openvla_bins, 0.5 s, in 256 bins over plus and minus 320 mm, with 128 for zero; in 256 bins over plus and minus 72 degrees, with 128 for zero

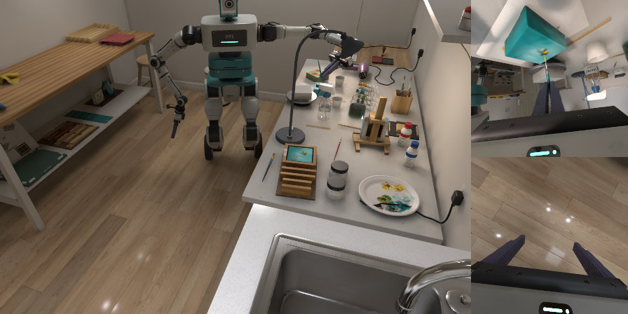R -447 -186 2445, -32 76 56, -3 -60 80, 128. L 492 -457 1894, -72 68 -11, 56 49 -67, 6. Base. Camera 1651, -2 -80 -60

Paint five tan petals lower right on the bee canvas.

128 128 128 128 128 128 255 127 129 129 128 128 128 0 128 128 128
